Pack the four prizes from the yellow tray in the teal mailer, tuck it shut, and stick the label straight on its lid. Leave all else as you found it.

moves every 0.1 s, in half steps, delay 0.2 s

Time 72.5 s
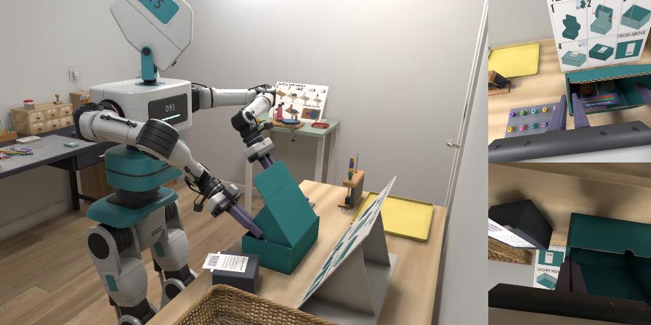C519 R515649518575553460547500588002e448569487 L535633572553579471455498411014e521571663

L518478530486456534500
L520476527489452533508
R503500499 L521474520492450532500
L521474516493450530509
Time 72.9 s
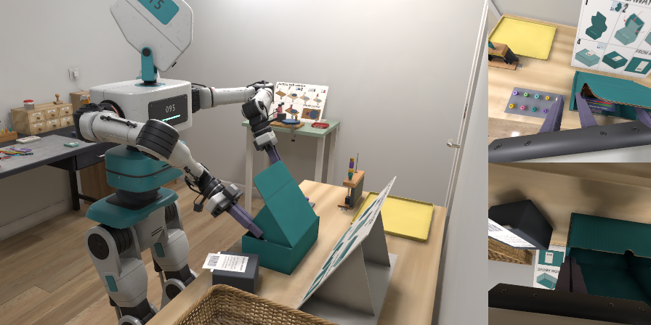C519 R515649518575553460547500588002e448569487 L538629579542587477484482403031e520569669

L523472508494450528500
L527468501496450528510
R500500500 L526464489497448526500e510480456
L525464479500448525508e511474442
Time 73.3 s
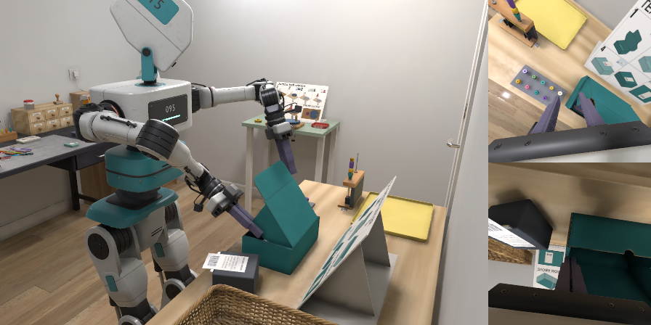C519 R515649518575553460547500588002e448569487 L543623582528595485526477406048e520567667

L519464465503448524500
L510468451504450522500
L491472432504454518500
L471482414504462514500
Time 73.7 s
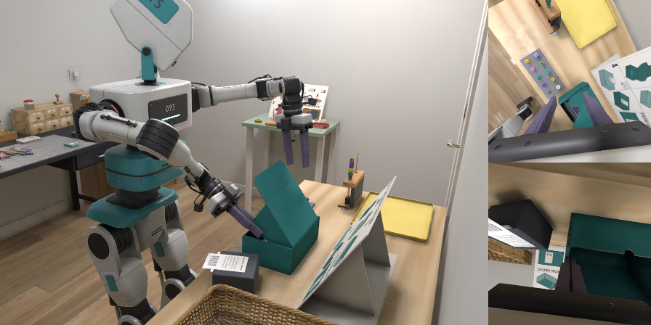C519 R515649518574553460547500588002e448569487 L548615578513599493564486425066e522562655

L459492403504470509500
L453502402503478506503e481490397
L455516423503486504500e482496424
L461528454
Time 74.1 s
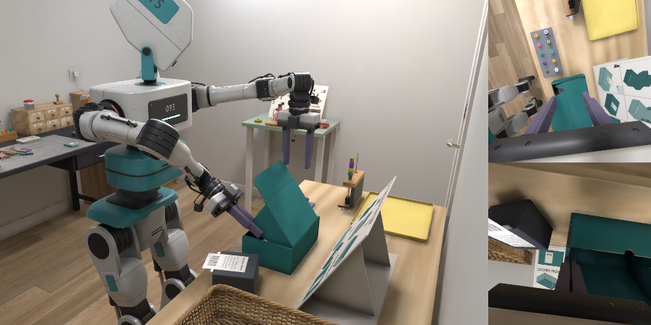C519 R515649518575553460547500588002e448569487 L543610560502600499585498447066e522559632

L465546486
L462562507
L476574510
L497578501499500502496
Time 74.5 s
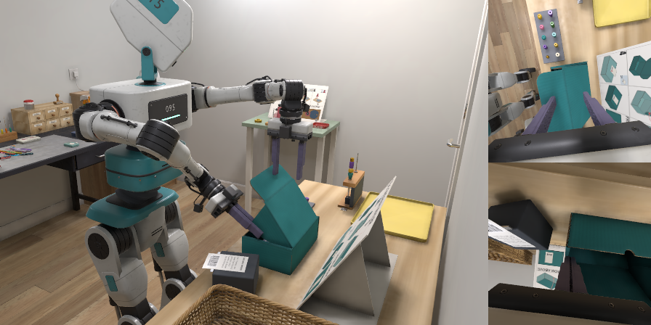C519 R515650518575553460547499588002e448570487 L534616549500600501588500452068e519560622

L513568493502500505500
L519554490504500509500
L518534492503500506500
hold
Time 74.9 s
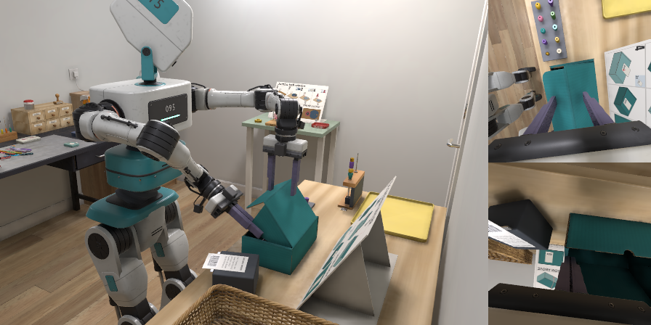C519 R515649518575552460547499588002e448570487 L532630550498600501588502452064e521568623

hold
hold
hold
R502498501500500500512
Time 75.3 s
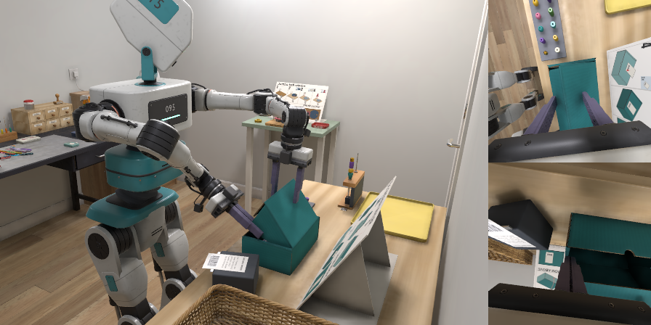C519 R515649518575553460548500588002e448570487 L534633548495600503588506453065e520570619

hold
hold
R500500500
hold
hold
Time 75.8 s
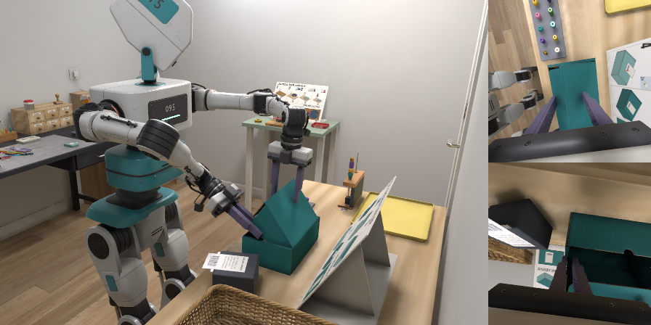C519 R516649518575553460548500588014e448569487 L534633548495600503588506453065e520570619

R495498502
R477484513
R457470525
R445460530e503482504
R444460524e503478504
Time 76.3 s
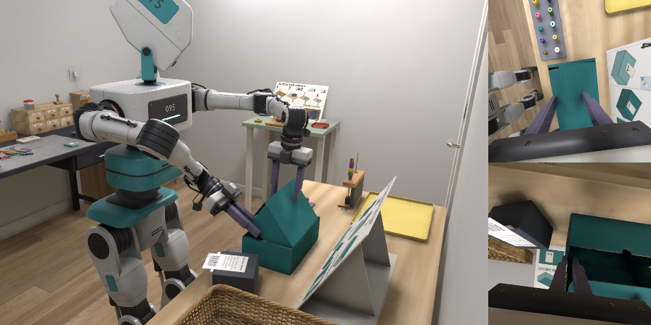C519 R513648520575553460548500588014e448569487 L534634548495600503588506453065e520570619

R453472502
R466480470503500504500 L502506501499500497500
R474480438515500510500 L498514504495500488500
R481476422527500517505e365436409 L494522506488500480497
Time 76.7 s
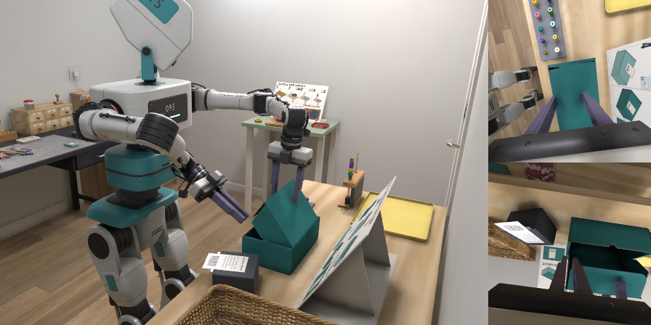C519 R502640524575553460547500588014e448565486 L534634548495600503588506453065e520570619

R495474425537500524500e344440418 L491528509486500475496e515502553
R511474438545498526508e349470439 L488530509486502475509
R514478449552498521500e371494460 L488530509486502475500
R507484458555500516510 L488532509486500475500
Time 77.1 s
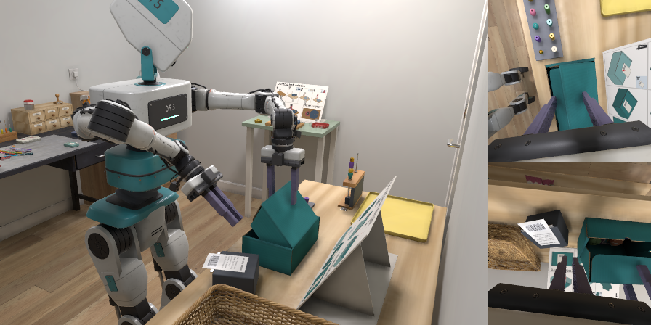C519 R498635509567568471548490587014e422554469 L532637549508600496588491453062e522570627

R494492465557502508500 L491532509487500477500
R481504472559504500500 L492530507488502480500
R468512478557504495500 L491528509
R459518483556506489505 L489524508503500504505
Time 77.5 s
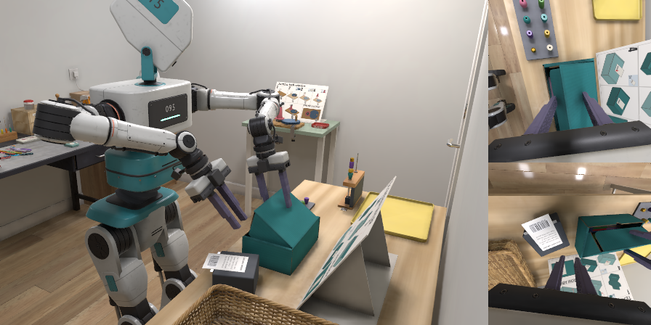C519 R499631499558582502551462577024e397555462 L530643551528595485584468455064e523572635

R452520488556508485500 L491516509510500515500
R446522491552508483504 L492510507515500524504
R449520493545508483500 L491512509514500525500
R453516495539510482500 L494508506513500523500
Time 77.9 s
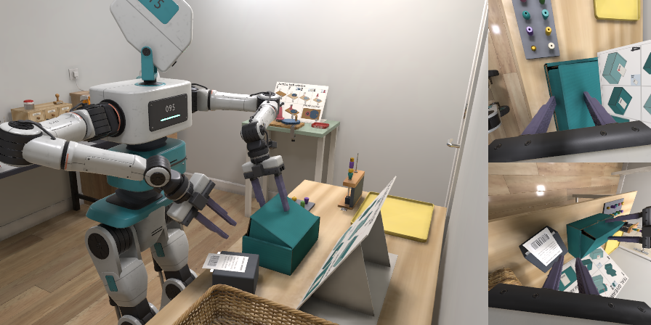C519 R491634495565569532550430551029e376568462 L528646552529594484583467455070e523574636

R453514499533510481504 L493506505512500520504
R452512501531508480500e471508512 L493506505510500519500e497498485
R452512501529508479500e467504514 L493510505509502516500
R454510500527510478500e475506514 L494512503508502515500
